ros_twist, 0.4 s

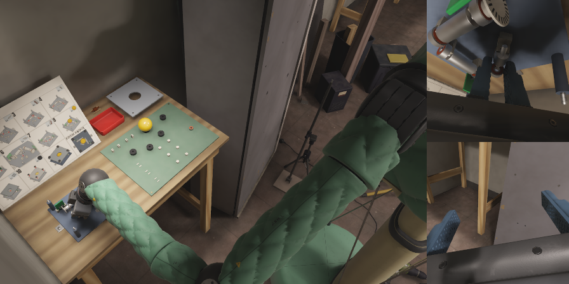R 243 -120 693, 80 58 -14, 59 -73 34, 110. L 688 820 895, 32 38 -87, -76 65 0, 18. Base. Camera -17 894 1983, 44 -45 -78, -69 -72 3

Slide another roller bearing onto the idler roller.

right_twist: {linear: {x: 0.000, y: 0.000, z: 0.000}, angular: {x: 0.00, y: 0.00, z: 0.00}}
right_gripper: {position: 0.110}
left_twist: {linear: {x: -0.009, y: -0.011, z: -0.005}, angular: {x: 0.00, y: 0.00, z: 0.00}}
left_gripper: {position: 0.000}
cmd_vel: {linear: {x: 0.000, y: 0.000}, angular: {z: 0.000}}
